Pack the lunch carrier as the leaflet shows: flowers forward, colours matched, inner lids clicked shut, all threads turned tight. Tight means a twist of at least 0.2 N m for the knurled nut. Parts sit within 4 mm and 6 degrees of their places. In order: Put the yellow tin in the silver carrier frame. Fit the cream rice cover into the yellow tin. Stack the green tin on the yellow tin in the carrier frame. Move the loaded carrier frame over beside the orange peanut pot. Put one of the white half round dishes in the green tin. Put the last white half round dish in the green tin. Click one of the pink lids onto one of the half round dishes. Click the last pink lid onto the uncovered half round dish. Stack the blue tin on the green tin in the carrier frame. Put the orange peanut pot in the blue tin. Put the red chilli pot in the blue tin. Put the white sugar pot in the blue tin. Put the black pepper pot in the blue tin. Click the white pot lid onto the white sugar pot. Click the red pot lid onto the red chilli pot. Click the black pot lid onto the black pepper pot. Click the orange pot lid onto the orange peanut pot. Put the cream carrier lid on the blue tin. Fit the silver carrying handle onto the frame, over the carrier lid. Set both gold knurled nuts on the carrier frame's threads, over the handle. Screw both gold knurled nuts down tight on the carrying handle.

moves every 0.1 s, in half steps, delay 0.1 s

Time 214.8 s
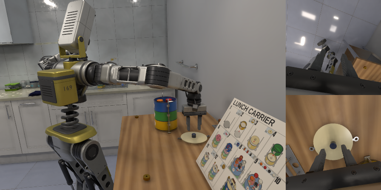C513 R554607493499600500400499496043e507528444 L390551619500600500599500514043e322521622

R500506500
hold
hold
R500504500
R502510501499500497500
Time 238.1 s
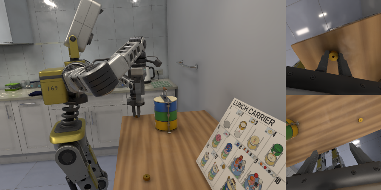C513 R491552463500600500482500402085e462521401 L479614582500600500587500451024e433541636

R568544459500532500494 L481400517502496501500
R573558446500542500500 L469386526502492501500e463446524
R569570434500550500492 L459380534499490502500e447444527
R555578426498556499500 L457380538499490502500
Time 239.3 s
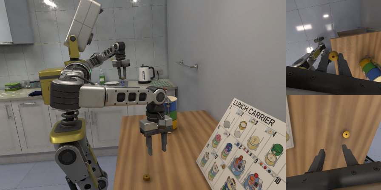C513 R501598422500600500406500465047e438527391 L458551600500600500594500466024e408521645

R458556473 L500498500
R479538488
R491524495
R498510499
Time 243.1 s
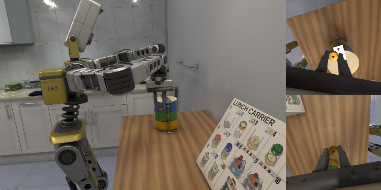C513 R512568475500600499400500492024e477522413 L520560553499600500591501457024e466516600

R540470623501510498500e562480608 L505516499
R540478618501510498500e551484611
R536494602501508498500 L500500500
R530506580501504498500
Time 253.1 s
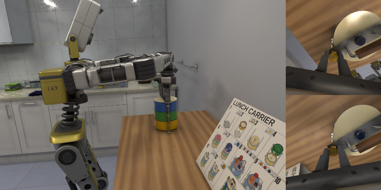C513 R525571514499600501535500594024e495520448 L522571552501600499429500429024e467523599

R502500497498612499500 L500500504502612501500
R502500497498612499500 L500500504503612499500e500496500
R502500497498604499500 L501500505501602498500
R502500497500566500500 L501500505501564498500
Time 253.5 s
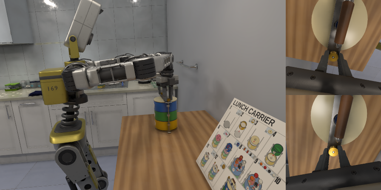C513 R525571514500600500596500529024e495519448 L522571552500600499401500513024e467523599

R500500496500524500500
hold
hold
R500500500500500500500 L500500500500500500500
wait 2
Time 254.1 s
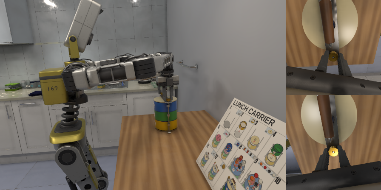C513 R525571514500600501598500518024e495519448 L522571552500600499403500524024e467523599

hold
R501500498498452499510 L501500503502452501510
R500500496498406499509 L501500505502406501509
R499500497500390500500 L502500504500390500500
R500500500500390500500 L502500501500388500500e500496500
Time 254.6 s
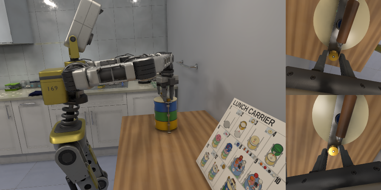C513 R525571513500600500581500559033e495519448 L522571552500600500402500479033e467523599

R502500501500388500500 L500500500500388500500
R500500500500388500500 L500500500500388500500
R500500500500388500500 L500500500500388500500e501496498
R500500500500388500500 L500500500500390500500
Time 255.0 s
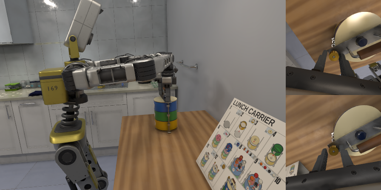C513 R526571513500600500500500600033e495521448 L522571553500600500460500408033e467523599

R500500500500388500500 L500500500500390500500
R500500500500390500500 L500500500500388500500e501498498
R500500500500390500500 L500500500500388500500
R500500500500388500500 L500500500500388500500e496494502
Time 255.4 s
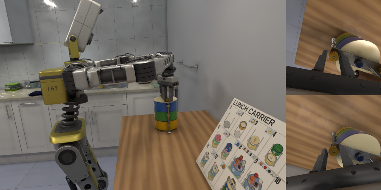C513 R526571513499600500433500575033e495522448 L522571553500600501531501405033e467523599

R499500502500388500500 L500502500498388499500
R500500500500396500500 L500498500498396499500
R500500500500436500500 L500498500499436502500
R500500500500484500481 L500500500499486502481
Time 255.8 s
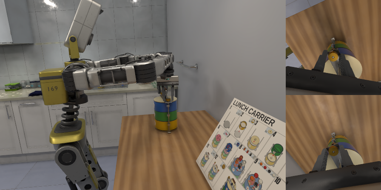C513 R525571514500600500400500506033e495523449 L522571553500600500589500454033e467522599

R500500500500542500500e498490496 L500502500500544500500
R500500500500590500500 L500502500501588498500
R500500500500610500500 L500502500501608498500e498494503
R500500500500612500500 L500502500500612500500
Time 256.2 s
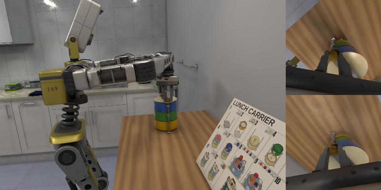C513 R525571514500600500411500545025e495521448 L522571552500600500564500423024e467523598

R500500500500610500500 L499502502500612500500
R501500498501610498500 L499502502500610500500
R501500498501612498500 L499502502502610501500
R501500498500612500500 L499502502502612501500e501500498
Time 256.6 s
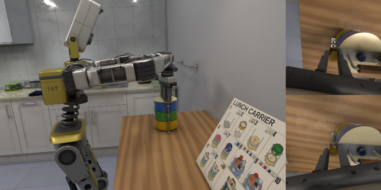C513 R525571514500600500484500599025e495521448 L522571552501600500475500403024e467523599

R501500498500612500500 L498502503502612501500
R501500498500612500500 L498502503502612501500
R501500498500612500500 L500502504503610499500e499498502
R501500498500612500500 L500502504501610498500
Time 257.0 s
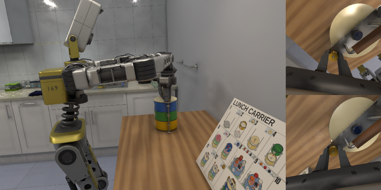C513 R525571514500600500563500578025e495520448 L522571552500600499411500454024e467523599

R501500498500612500500 L500502504501612498500
R501500498500604500500 L500502504503604499500
R502500497500564500500 L501502505503564499500
R501500498500516500510 L501502505501514498510
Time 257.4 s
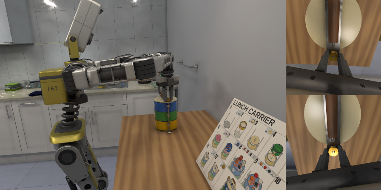C513 R525571514500600500598500520025e495519448 L522571552500600499402500522024e467524599

R499500497500458500508 L501502505501456498509e502494501
R499500497500412500500 L502500501500412500500
R501500498500392500500 L501498498500392500500
R500500500500388500500 L500500500500388500500e501496498
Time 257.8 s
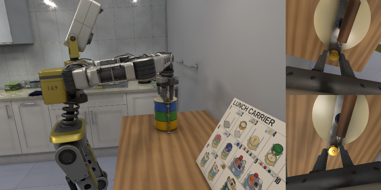C513 R525571513500600500575500567033e495520448 L522571553500600500405500469033e467524599

R499500502500388500500 L500500500500388500500
R499500502500388500500 L500498500500390500500
R500500500500388500500 L500500500500390500500
R500502500500388500500 L500502500500388500500e501496498
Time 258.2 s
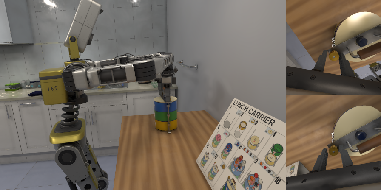C513 R525571514500600500500500600033e495521448 L522571553500600500459501409033e467523599

R500502500500390500500 L500500500500388500500
R500500500500390500500 L500498500498388499500
R500500500500388500500e500496500 L500500500498388499500e499498502
R500500500500388500500 L500500500499390502500
